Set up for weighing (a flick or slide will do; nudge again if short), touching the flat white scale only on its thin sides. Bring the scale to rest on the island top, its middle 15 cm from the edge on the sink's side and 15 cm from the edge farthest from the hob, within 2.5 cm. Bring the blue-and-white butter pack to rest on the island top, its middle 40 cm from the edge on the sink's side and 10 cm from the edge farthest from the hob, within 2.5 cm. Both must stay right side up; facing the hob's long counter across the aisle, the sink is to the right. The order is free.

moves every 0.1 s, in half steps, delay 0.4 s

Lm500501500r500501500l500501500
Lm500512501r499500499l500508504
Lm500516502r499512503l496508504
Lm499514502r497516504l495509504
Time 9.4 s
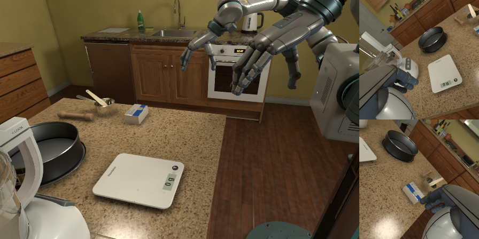C531 R514568456500600500400500496093t515490622i521603619m504605623r487605619l472601598e611519508 L538543351499600499600501504093t515510622i521397619m504395623r487394619l472398598e588560301

Lm499516500r496516503l497513504
Lm500516499r498516502l498514504
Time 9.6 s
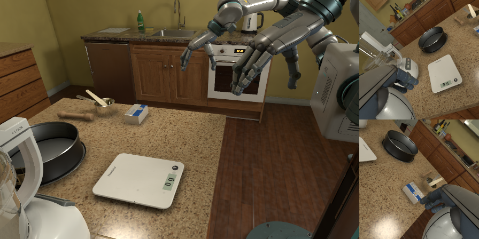C531 R514568456500600500400500496093t515490622i521603619m504605623r487605619l472601598e611519508 L538543351499600499600501504093t515510622i521397619m504396623r487395619l472399599e588560301

Lm501515498r500516501l498514503
Lm501515497r502516500l500514502
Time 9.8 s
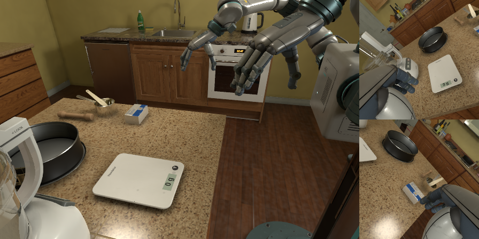C531 R514568456500600500400500496093t515490622i521603619m504605623r487605619l472601598e611519508 L538543351499600499600501504093t515510622i521397619m504407624r487400621l470405602e588560301

Lm501515496r502515499l502513501
Lm500514495r502515498l504512500
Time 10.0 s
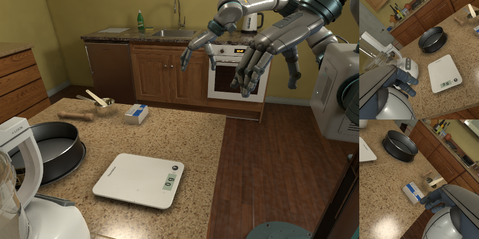C531 R514568456500600500400500496093t515490622i521603619m504605623r487605619l472601598e611519508 L538543351499600499600501504089t515510622i521397619m503415625r484411623l467412604e588560301

Lm500514494r502515497l505512499
Lm500513493r502515496l505512498
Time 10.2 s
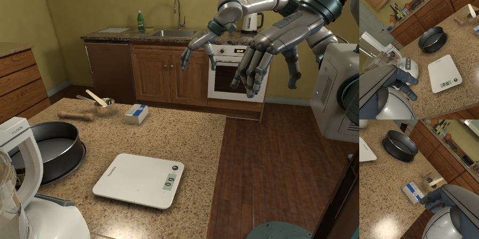C531 R514568456500600500400500496093t515490622i521603619m504605623r487605619l472601598e611519508 L538543351499600499600501504084t515510622i521397619m504425623r484421624l466421606e588560301

Lm501513493r502514495l504511497
Lm501512492r502514494l504511497
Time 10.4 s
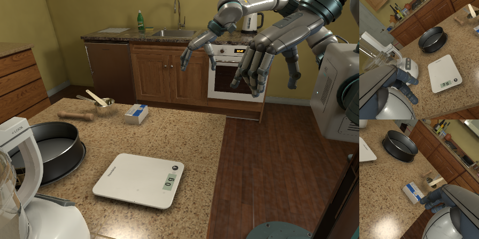C531 R514568456500600500400500496093t515490622i521603619m504605623r487605619l472601598e611519508 L538543351499600499600501504079t515510622i521397619m504434621r485430623l468430607e588560301

L490508498m501512491r502514493l504511496
L476518495503502499500m500511491r502513493l504510495
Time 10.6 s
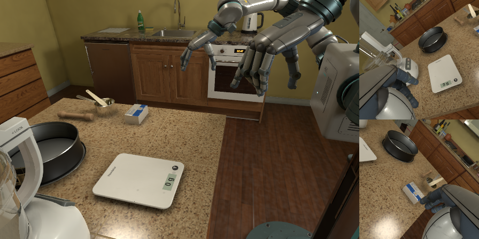C531 R514568456500600500400500496093t515490622i521603619m504605623r487605619l472601598e611519508 L538543351499600499600501504075t515510622i521397619m504443617r487439621l471437606e588560301

L454536491504506500500m500510490r501509494l504510495
L431552484506508500500m500509489r501506495l504510494
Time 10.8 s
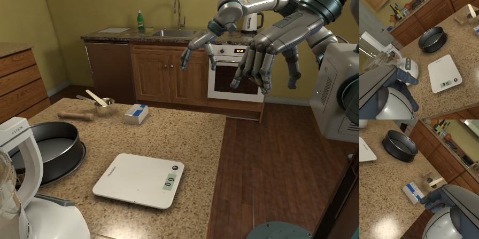C531 R514568456500600500400500496093t515490622i521603619m504605623r487605619l472601598e611519508 L538543351499600499600501504071t515510622i521397619m505451613r488448618l473444605e588560301

L417562481507508498500m500506491r500503496l505509493e521514491
L413566481507508498500m501504493r500503496l504508493e508512495
